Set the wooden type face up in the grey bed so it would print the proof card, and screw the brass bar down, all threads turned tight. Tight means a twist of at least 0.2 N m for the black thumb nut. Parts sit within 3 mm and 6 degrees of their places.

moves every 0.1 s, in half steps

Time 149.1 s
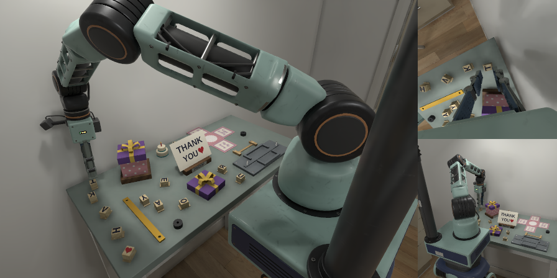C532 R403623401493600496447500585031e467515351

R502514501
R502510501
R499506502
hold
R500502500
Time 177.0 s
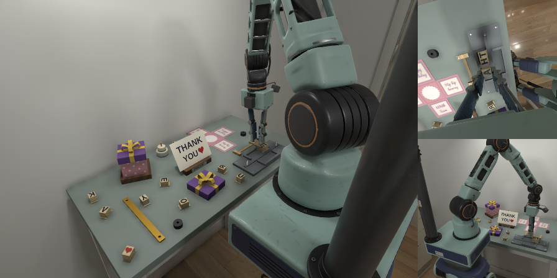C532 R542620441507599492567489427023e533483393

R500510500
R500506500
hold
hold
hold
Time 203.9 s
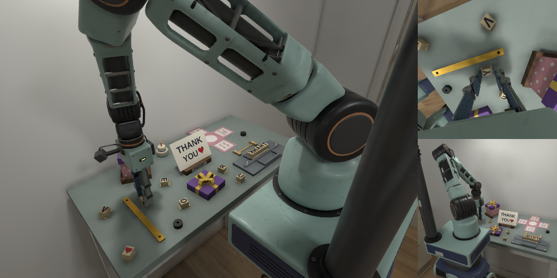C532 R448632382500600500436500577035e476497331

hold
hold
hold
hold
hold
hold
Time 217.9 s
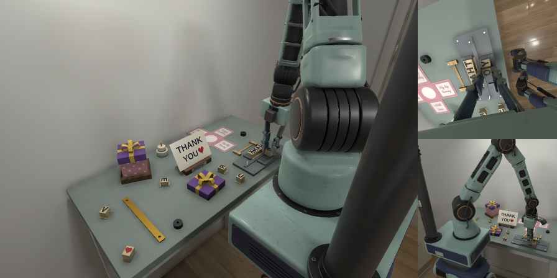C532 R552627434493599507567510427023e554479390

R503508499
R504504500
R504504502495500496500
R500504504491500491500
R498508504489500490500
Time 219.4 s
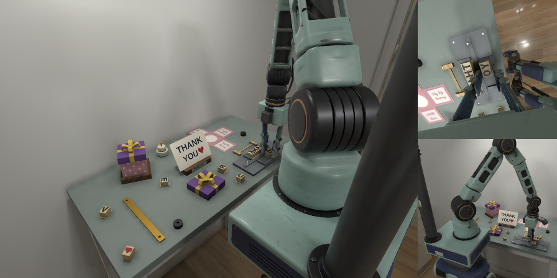C532 R553630435499600500568500426031e546483395

R496456498501504498500
R489456486501518498500
R475466473500536500500
R459470461500556500500
R446470450498572499500
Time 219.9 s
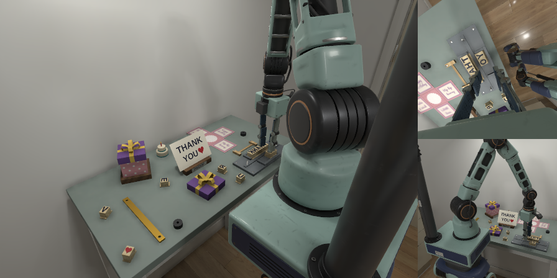C532 R549620431500600500552500414035e540475384

R438474440498584499500
R433482435500592500500
R433494435501592498500
R436506439500588500500
R444514445500578500500
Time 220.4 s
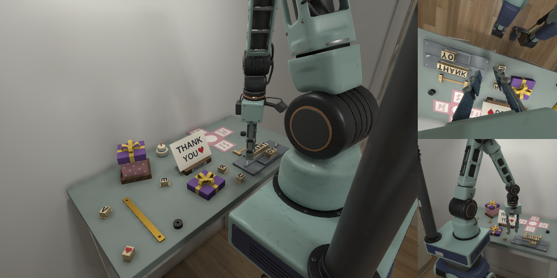C532 R530616412500600501466501406035e528470369

R457518455498564499500
R470522470498544499500
R482522483499528502500
R491520491
R499518497
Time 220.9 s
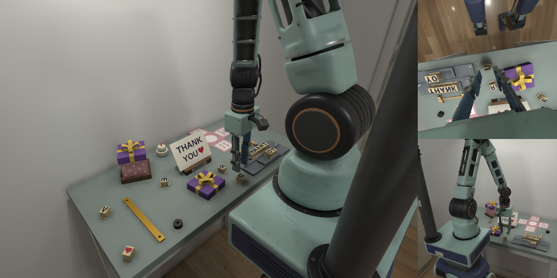C532 R522622405500600500434500425035e521472369

R500514500500500500500
R499510502
R500506500
R500504500
hold
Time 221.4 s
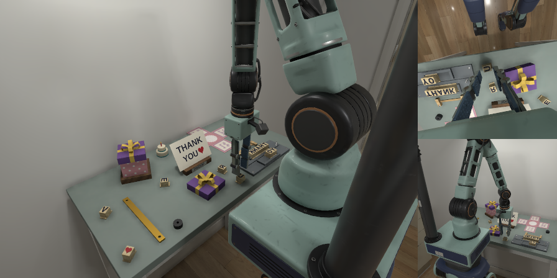C532 R522625405500600500434500425035e521473372

hold
hold
R500510500
R500520500500502500500
R499528502
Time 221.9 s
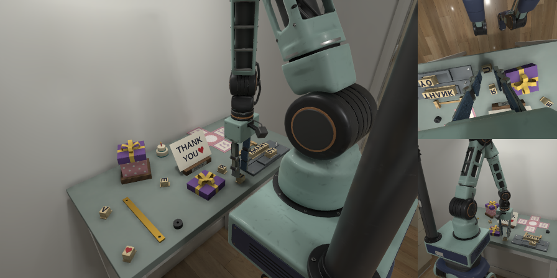C532 R522628405500600500433500426035e521474375

R500530500
R500524500
R500514500
hold
hold
R500500500
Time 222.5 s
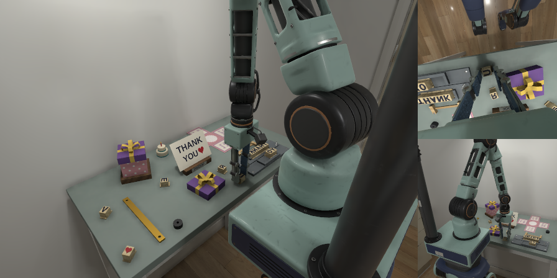C532 R522632405500600500433500426035e521478381

R500500500500500500465
hold
hold
hold
hold
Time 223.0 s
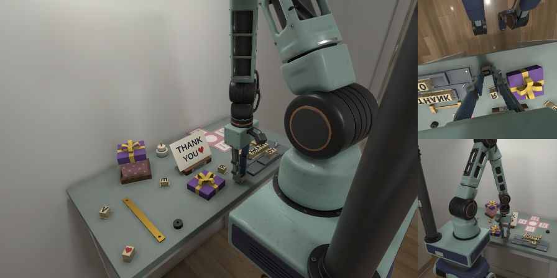C532 R522632405500600500433500426023e521478381

hold
hold
hold
R500476500
R499448502
R504436502500496500500
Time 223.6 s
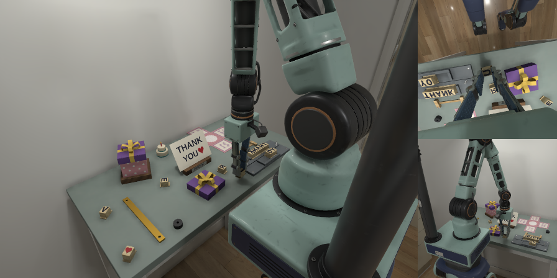C532 R522625405500600500434500425023e521474375

R509438509500486500500
R527452526502456501500
R546468544504426502500
R558478556505410503500e552494516
R562484560505404503500e549500523
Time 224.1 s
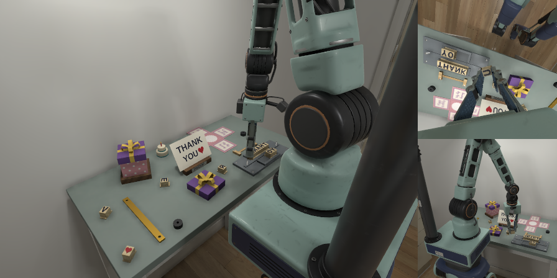C532 R533614415497600503486503401023e532468368

R562494560508400502500
R561506558511404501500
R556514551509414500500
R545518541509430500500
R530522530507450499500
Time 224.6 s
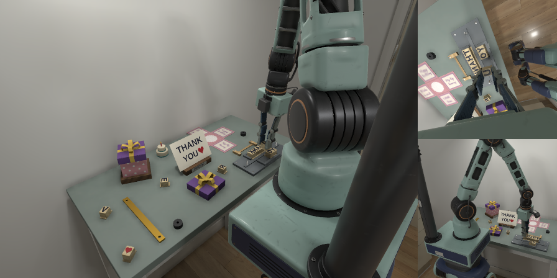C532 R547617429493600507560510420023e546472378

R518522517504470500500
R509522509503486499500
R504520502
R500514500
R500510500500500500500
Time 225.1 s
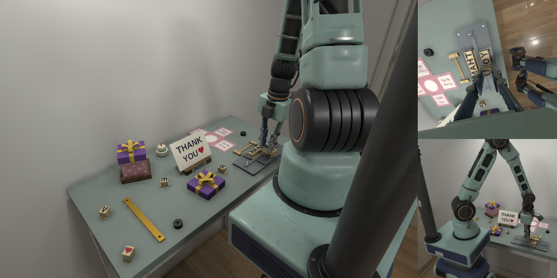C532 R549621431493599508567510427023e550475384

hold
R500502500
hold
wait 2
R500504500
R501510498
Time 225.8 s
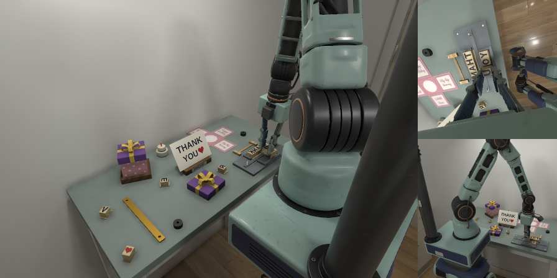C532 R549623431493599507567510427023e550475385

R501518498
R500520500
R498518499
R500512500
R503508499
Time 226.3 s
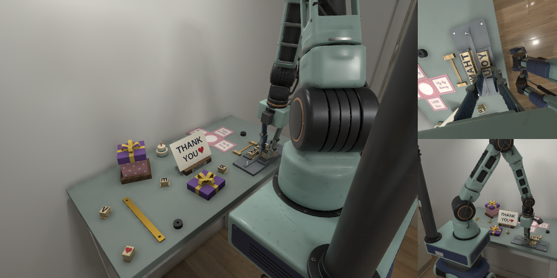C532 R549627431493599508567510427023e551478389

R504504500
R504504502495498496500
R501506503491498491500
R499508502490500489500
R499508502493502492500
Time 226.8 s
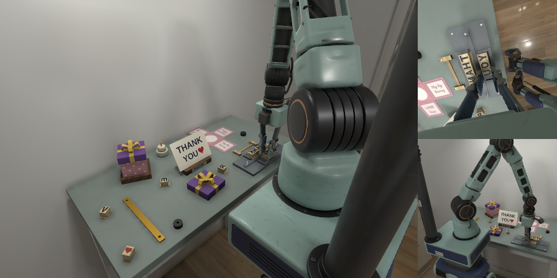C532 R549629431499600501568502427023e545480392

R500504500495500496500
hold
hold
R501502498
R501504498500500500510
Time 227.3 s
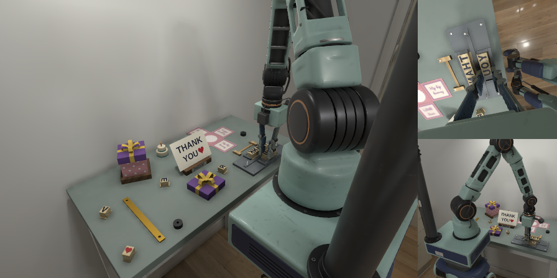C532 R549629431500600500568500427023e543481393

R500504500500500500508
hold
hold
R500496500500500500504
R500478500
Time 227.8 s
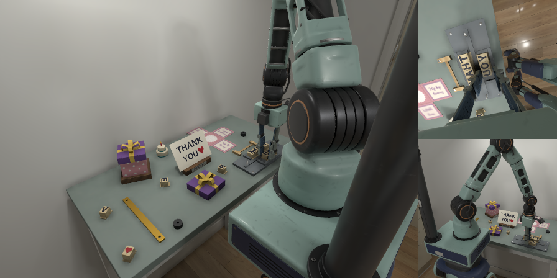C532 R549629431500600500568500427032e543481393

R497460496
R480458482501506498500
R460468463501512498500
R438472444500516500500
R422468430500522500500
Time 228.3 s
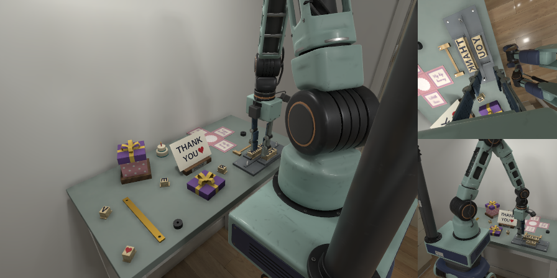C532 R541620424500600501562501422035e538473381

R415468422498524499500
R412470419498524499500
R414476420497524501500
R414480420499524502500
R411486421499526502500
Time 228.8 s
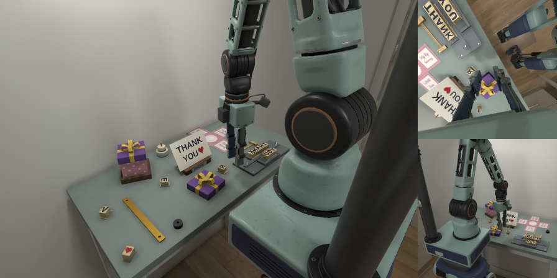C532 R515612400500600501540501409035e531466361

R411492421500526500500
R411496421498524499500
R411498421497524501500
R410500423499526502500
R409502420499526502500
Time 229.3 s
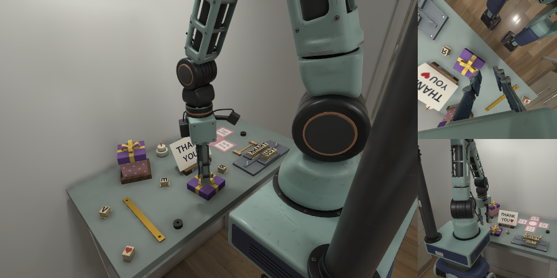C532 R491611378501600501518501402035e524465349

R409506420499524502500
R409510420499524502500
R409514420499526502500
R409516422499526502500e443520462
R409518422498524504500e440524459
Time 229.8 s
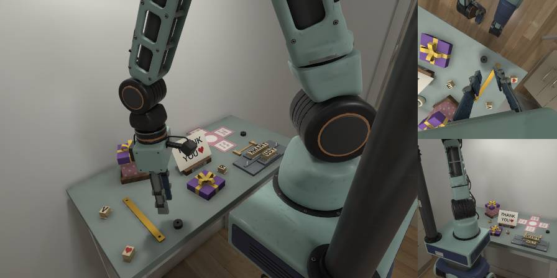C532 R467615355501600501494501400035e511469340

R412520423498524504500e443528458
R419520429499522502500
R429522436499520502500
R449522454499514502500
R469522472497508501500
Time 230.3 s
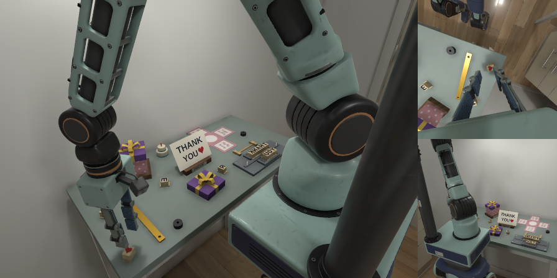C532 R449620339501600501477501403035e497477329

R485520489497504501500
R495518497
R499514502
R499510502
R500506500
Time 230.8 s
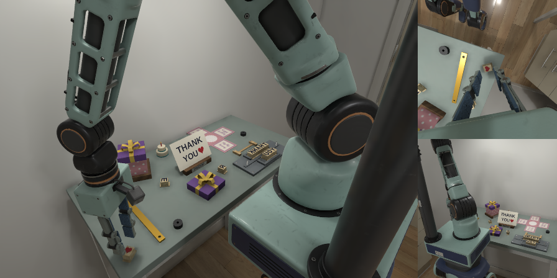C532 R447624338500600500476500403035e493480329

R500504500
hold
hold
hold
R499510497
R497520496500502500500
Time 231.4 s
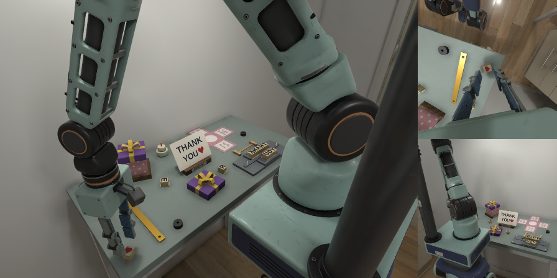C532 R447625338500600500476500403035e492481329

R499528497
R498530499
R500524500
R500514500
hold
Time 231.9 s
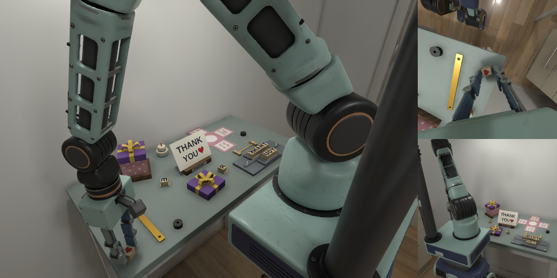C532 R447632337500600500475500403035e487485329

R500502500
R500500500500500500465
hold
hold
hold
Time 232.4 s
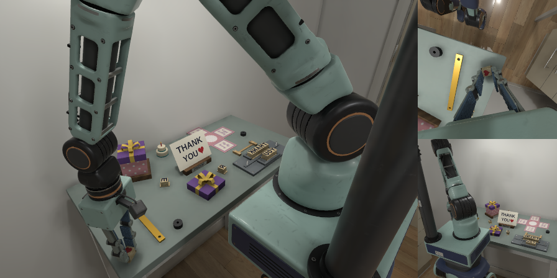C532 R447632337500600500475500403024e487485329

hold
hold
hold
hold
R500474500
R500448500
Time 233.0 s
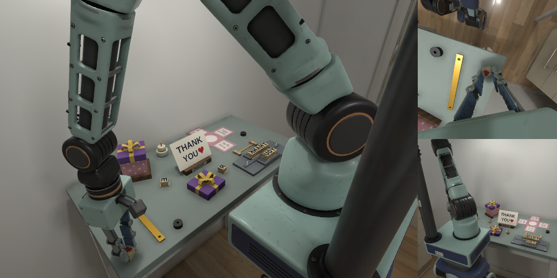C532 R447630337500600500475500403023e489484329

R504436506502498501500
R510440516502496501500
R532454544500488500500
R556466575500480500500
R570470590500476500500
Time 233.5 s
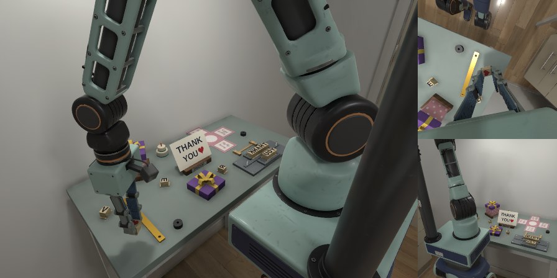C532 R454616347499600500484500401023e502473334

R574470592502476501500
R578474592504474500500
R581480591504474500500
R580486588503474499500
R581490587503474499500
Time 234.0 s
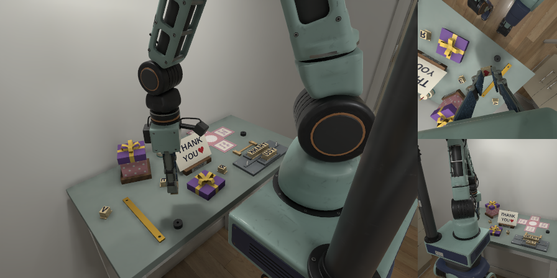C532 R475609372497600502508502400023e519466346

R584494586504474500500
R587498583504474500500
R590500582504474500500
R591502580504476500500e523500522
R593502579504474500500
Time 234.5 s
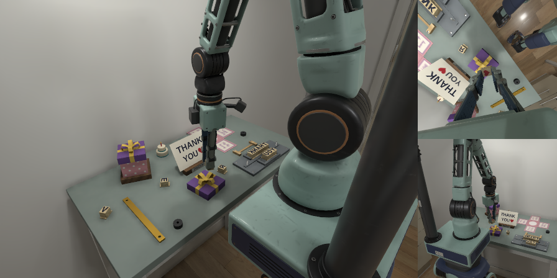C532 R499609395495600504532505405023e529465353

R594504577505474498500
R595512576505474498500
R597522572503474499500
R598526568503474499500
R597526566504476500500
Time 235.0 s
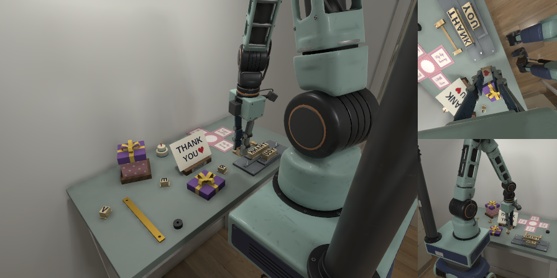C532 R526612415493600505554508416023e536467367

R590524558505478498500
R581522549505480498500
R558522536504484500500
R536522521502490501500
R517520510
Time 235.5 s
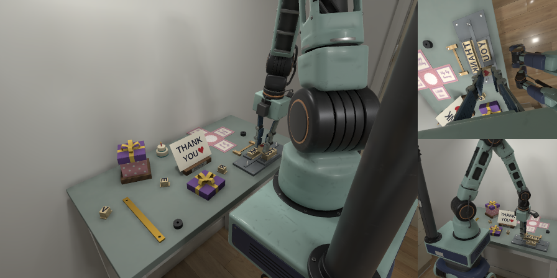C532 R544619427492599507567511426023e546472380

R505518503
R500514500501500498500
R498510499
R498506499
hold
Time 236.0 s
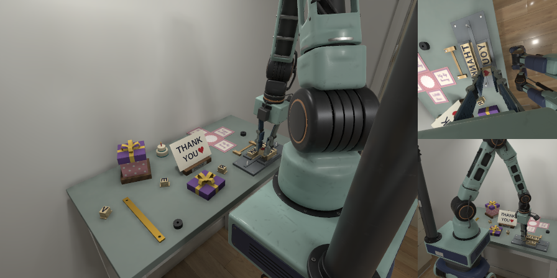C532 R545622427493599508567510427023e546474383

R500502500
hold
hold
hold
R502504501
R503508499
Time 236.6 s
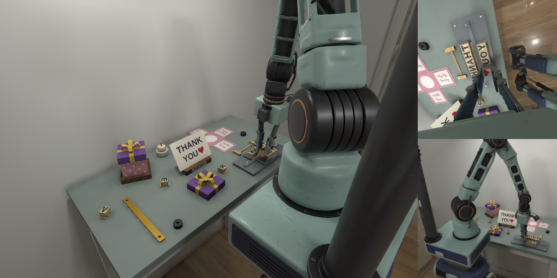C532 R545623427493599508567510427023e547475384

R504516500
R504520502
R501518503
R500514500e515508511
R501506498e514502504
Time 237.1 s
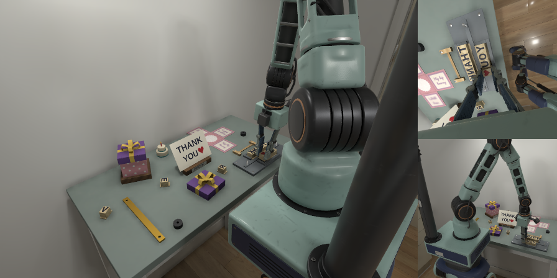C532 R546627427493599507567510427023e549477388

R504502497
R501504498495500496500
R499508502491500491500
R497510501489500490500
R499510502491500491500
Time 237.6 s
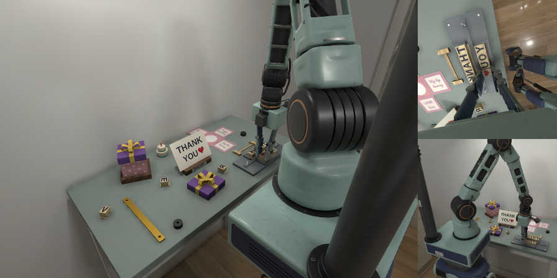C532 R545629428498600502568503426023e543479390

hold
hold
hold
R501502498
R501502498498500499510
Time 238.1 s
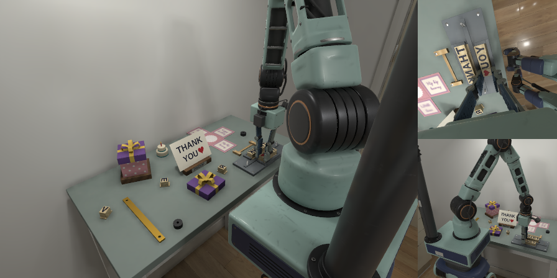C532 R545629428500600501568501426023e541480391

R501502498498500499508
hold
hold
R499496502
R499478502
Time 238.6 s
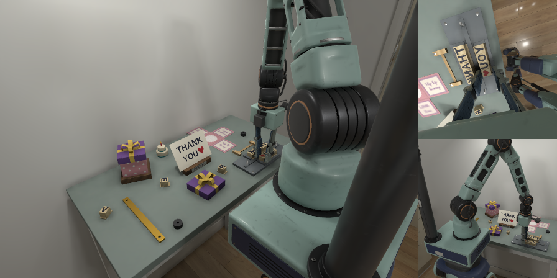C532 R545629428500600500568500426031e541480391

R496460498
R480460482500510500500
R460466463501522498500
R436468443501534498500
R422466430500542500500
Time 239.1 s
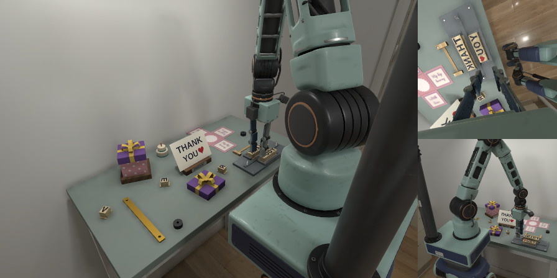C532 R537619420500600501556500417031e535472378

R414466424500546500500
R412468423500548500500
R411476421500548500500
R409482420497550501500
R410490423497550501500
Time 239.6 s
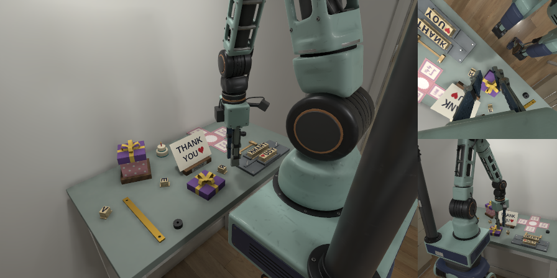C532 R513612399501600501514501401031e528466357

R410496423500548500500e474496452
R409500420500548500500e468500454
R408504419499550502500e466504460
R409510422499550502500
R410514423499548502500
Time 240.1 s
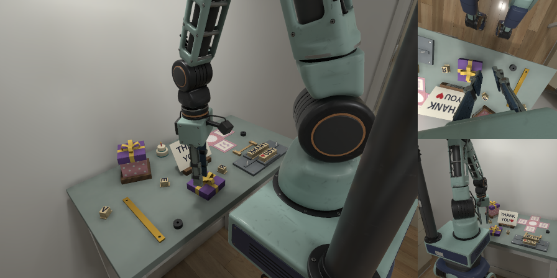C532 R491612379501600501473501404031e518467345

R409518422499548502500
R410520423499548502500
R417524428499544502500
R426526437498538504500
R446526455498528504500
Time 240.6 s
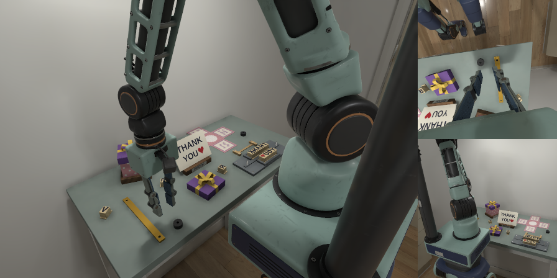C532 R466618357501600500433501426031e504473333

R466524473499518502500
R484522488
R493518497
R499514502499500502500
R500510500
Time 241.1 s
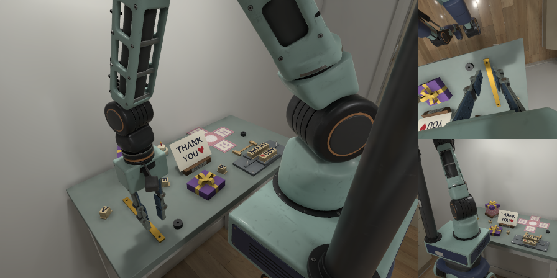C532 R462624353500600500427500432031e497477332

R500506500
R500504500
hold
hold
hold
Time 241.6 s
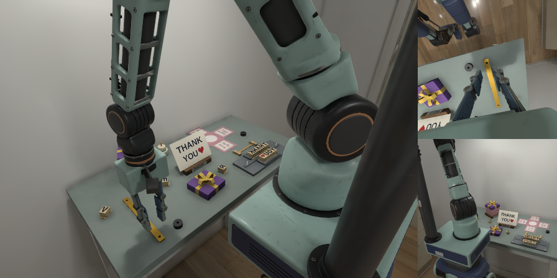C532 R462625353500600500427500432031e497477332

R498514499
R496528498500502500500
R496540498
R500542500
R500532500
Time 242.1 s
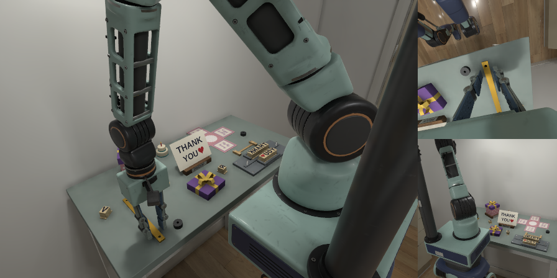C532 R461632353500600500426500433031e490482335

R500520500
R500508500
hold
hold
R500500500500500500469
hold
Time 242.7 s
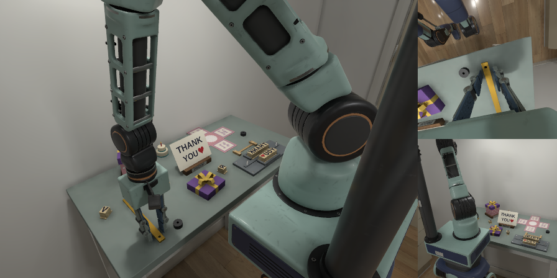C532 R461635353500600500426500432029e489484336

hold
hold
hold
hold
hold
hold
